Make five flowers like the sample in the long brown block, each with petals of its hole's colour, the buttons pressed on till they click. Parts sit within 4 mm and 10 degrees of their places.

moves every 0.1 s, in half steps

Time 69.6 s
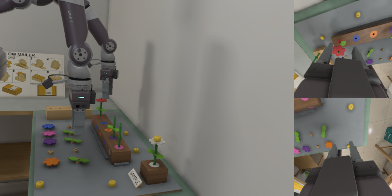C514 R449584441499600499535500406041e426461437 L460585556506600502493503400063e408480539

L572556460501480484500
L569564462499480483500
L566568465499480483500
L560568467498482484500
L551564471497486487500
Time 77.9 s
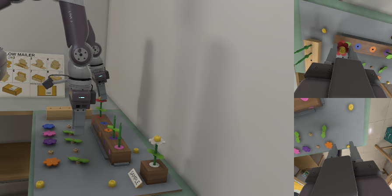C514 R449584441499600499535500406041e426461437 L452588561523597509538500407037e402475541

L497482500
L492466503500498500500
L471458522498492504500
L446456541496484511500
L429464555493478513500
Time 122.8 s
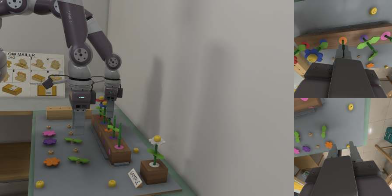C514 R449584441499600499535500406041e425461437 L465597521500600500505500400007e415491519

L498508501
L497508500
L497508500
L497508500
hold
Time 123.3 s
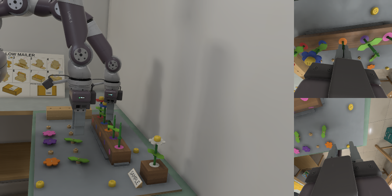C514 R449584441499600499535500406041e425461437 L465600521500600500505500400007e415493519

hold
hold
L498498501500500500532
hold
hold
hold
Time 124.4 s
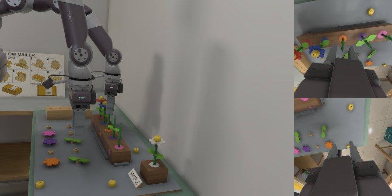C514 R449584441499600499535500406041e425461437 L465590521500600500505500400039e413486519

L460490488500506500500
L440528478500510500500
L427550473500514500500
L420560471500514500500
L420562471498514501500
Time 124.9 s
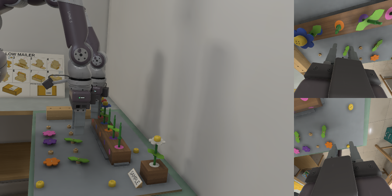C514 R449584441499600499535500406041e425461437 L449598514501600500495500400039e410482515

L421562472498514501500
L425560474500514500500
L441548479500510500500
Re499500498 L459532486500506500500e509518488
L478516494
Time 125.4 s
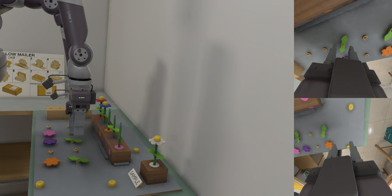C514 R449584441499600500535500406041e425461437 L432612508500600500484500401039e410489510

L490506497500502500500
hold
hold
L498508501
L497518502
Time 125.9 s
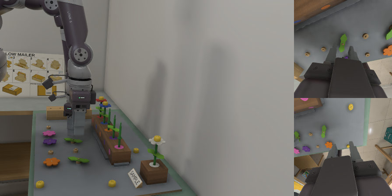C514 R449584441499600499535500406041e425461437 L431614508500600500483500401039e411490509

L498526501
L498530501
L497528500
L497522500
L497510500
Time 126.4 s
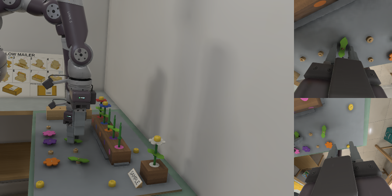C514 R449584441499600499535500406041e425461437 L431622508500600500483500401039e412497509

L498502501
hold
hold
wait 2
L497498500500500500461
hold
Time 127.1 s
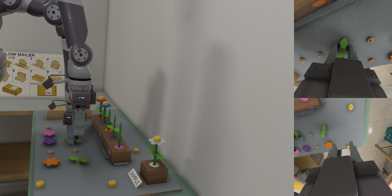C514 R449584441499600499535500406041e425461437 L431622508500600500483500401021e412498509

hold
hold
L498490501
L500476500
L503452500499502498500
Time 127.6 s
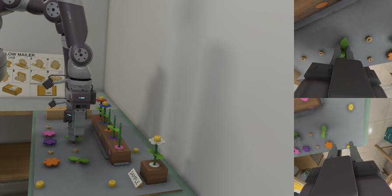C514 R449584441499600500535500406041e425461437 L432619508500600500483500401018e412495509

L508428504500506500500
L520414510498512501500
L534412514498518501500
L545418519501524502500
L554424521501528502500
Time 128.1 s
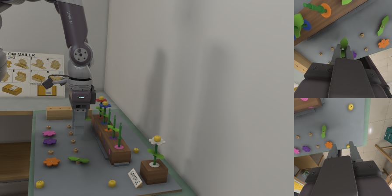C514 R449584441499600499535500406041e425461437 L440596511500600500467500406018e408478512

L561432524500532500500
L563442527500532500500
L562456525500532500500
L561466524502534499500
L558478523502532499500
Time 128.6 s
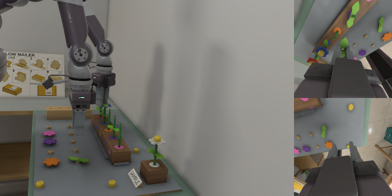C514 R449584441499600499535500406041e425461437 L458583518500600500439500421018e409476517

L547494519500526500500
L534506514499518498500
L519512508500508497500
L507510502500504497500
hold
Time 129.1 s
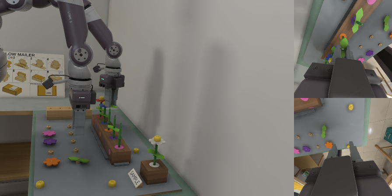C514 R449584441499600499535500406041e425461437 L465585521500600500430500429018e412482519

L497500500
hold
hold
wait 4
L498502501
L498506501
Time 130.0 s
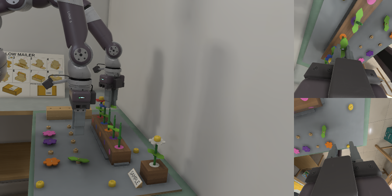C514 R449584441499600499535500406041e425461437 L465586521500600500430500429018e412483519

L497508500
L496508501
L496508501
L497508500
L497508500
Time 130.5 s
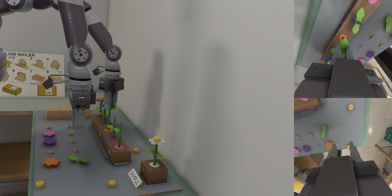C514 R449584441499600499535500406041e425461437 L465589521500600500430500429018e413485519

L498508501
L498508501
L498508501
L497510500
L497510500
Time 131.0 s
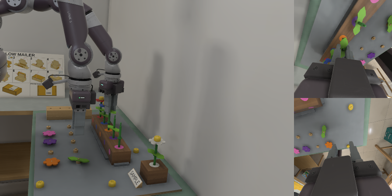C514 R449584441499600499535500406041e425461437 L465591521500600500430500429018e414487519

L498508501
L498508501
L497508500
L497508500
L497508500
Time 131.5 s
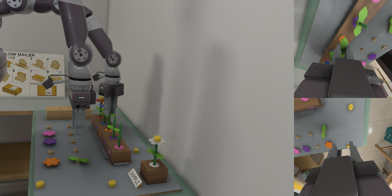C514 R449584441499600499535500406041e425461437 L465594521500600500430500429018e414489519

L497508500
L498508501
L498510501
L498510501
L496508501
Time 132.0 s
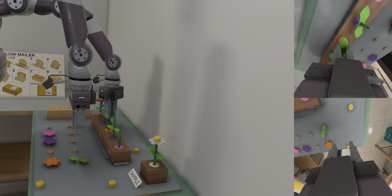C514 R449584441499600499535500406041e425461437 L465597521500600500430500429018e415491519

L496508501
L497508500
L498508501
L498508501
L497508500
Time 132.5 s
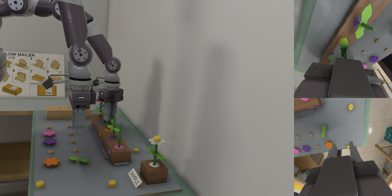C514 R449584441499600499535500406041e425461437 L465600521500600500430500429018e416494519

L497508500
L497508500
L498506501
hold
L497500500
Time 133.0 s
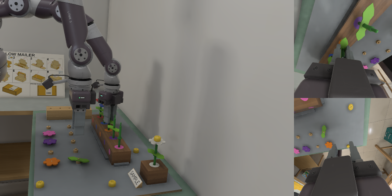C514 R449584441499600499535500406041e425461437 L465602521501600500430500429018e416495519

hold
hold
hold
R489506506500508500525 L498498501500500500515
R481516512500516500500 L498494501
R473526518500526500500 L496480501
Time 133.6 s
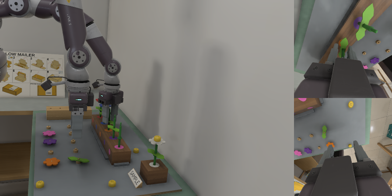C514 R447587443499600499526500404066e425462438 L465602521500600500430500429033e416495519

R467534523500534500500 L496462501
R465536524499536498500 L498438501
R464536525500536497500 L497422502
R462536526502536499500 L484430509500494500500
R462536526503536500500e513532533 L470450520500486500500e489472506
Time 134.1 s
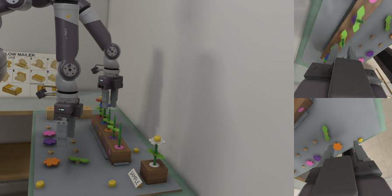C514 R437597449499600500492500400066e427470445 L463585522501600500432501426033e412482519

R464538525500538500500e514534537 L449466539498476501500e473454523
R465538524500538500500e508536537 L431476555500468500500e467448533
R467534526499536498500e499520516 L424484558500466500500e468452534
R464536525502536499500e499536538 L421488558501464502500e483480521
R464536525502536499500e506520521 L421490558501464502500e467468536
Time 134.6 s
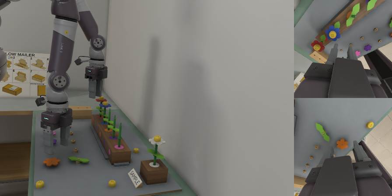C514 R428608456499600499457499410066e428480456 L445580537501600500458500409033e403469527

R466534521500534500500 L419494559498462501500
R475524517499524498500 L421496558498464501500
R483516511502516499500 L422496560501464502500
L424498558501464502500
R498500501 L423498557501464502500
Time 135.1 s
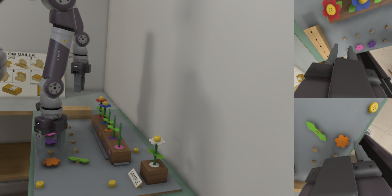C514 R423613460500600500442499418066e426486462 L424580553501600499491499400033e392462538

R500498500500500500500 L421500558501464502500
L421502558501464502500
L421502558501464502500
L421502558501462502500
L424504558501462502500
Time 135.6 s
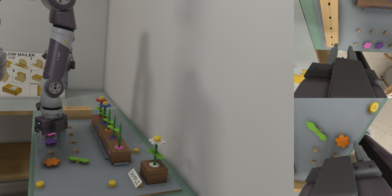C514 R423613460499600499442499418066e426486462 L402580569501600499526499404033e381460550

Re509502506 L425506557501464502500e477502523
L431510551501468502500
L437510546501472502500
L454510532501480502500
L473510518501488502500
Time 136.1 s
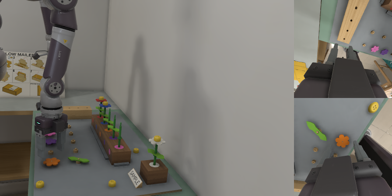C514 R423613460500600499442499418066e427486463 L387583581501600499550499413033e371461560

L488506507
hold
hold
hold
hold
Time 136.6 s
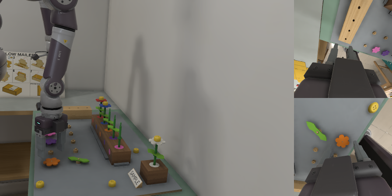C514 R423613460499600499442499418066e427486463 L386584582500600500550500414033e371462561

R500510497
R502520499
R502526499
R502530499
R500528497
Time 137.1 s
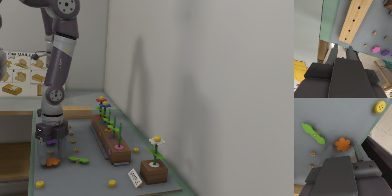C514 R424620460499600499442499418066e429492463 L386584582500600500550500414033e371462561

R499522498
R499512498
R499502498
R498498497502500499500
hold
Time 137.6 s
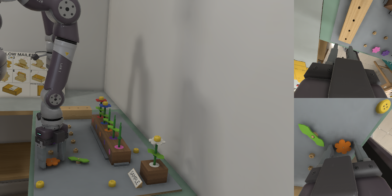C514 R424622460500600500442500418066e430496464 L386584582500600500550500414033e371462561

hold
R499498498500500500460
R499498498500500500460
R499500498500500500460
R499500498500500500490
R499496498500500500490
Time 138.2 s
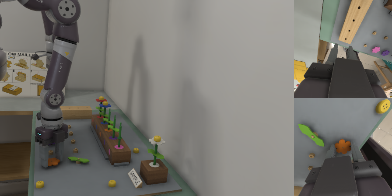C514 R424622460500600500442500418048e430496464 L386584582500600500550500414033e371462561

R500480500500500500490
R504460505
R515440523500494500500
R530426545500490500500
R539428561500486500500
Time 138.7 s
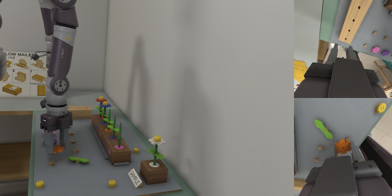C514 R428610465500600500446500416048e426483464 L386584582500600500550500414033e371462561

R546436570500484500500
R552440578500484500500
R552446578500484500500
R554452580500482500500
R554456580500482500500
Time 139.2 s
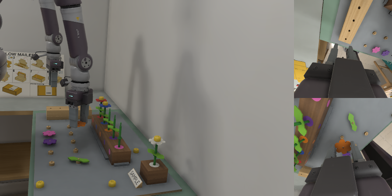C514 R442594487500600499460499408048e421473469 L386584582500600500550500414033e371462561

R554458580503482500500
R553462583503482500500
R556466586502480499500
R555472581502482499500
R549484571502484499500
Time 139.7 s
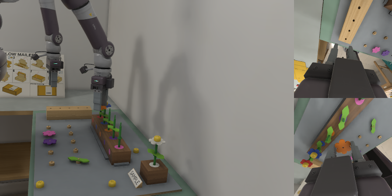C514 R457585510500600499476499403048e422478476 L386584582500600500550500414033e371462561

R541494560502486499500
R525504539502492499500
R512510519502496499500
R504508505
hold
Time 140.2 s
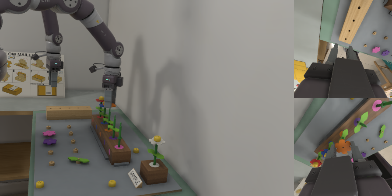C514 R464586520500600499484499401048e425487481 L386584582500600500550500414033e371462560

hold
hold
hold
R502500496
R504502495
R504504495
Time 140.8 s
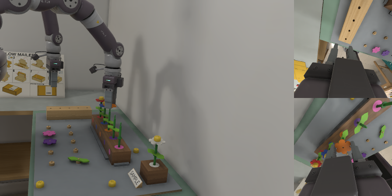C514 R465586520500600499484499401048e425488481 L386584582500600500550500414033e371462561

R502506496
R500508497
R499510498
R499508498
R498508497
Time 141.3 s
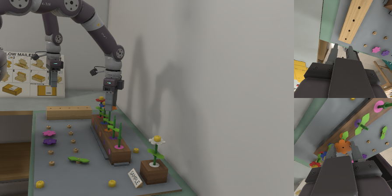C514 R465588520500600500484500401048e425490481 L386584582500600500550500414033e371462561

R498512497
R498498497
hold
hold
hold
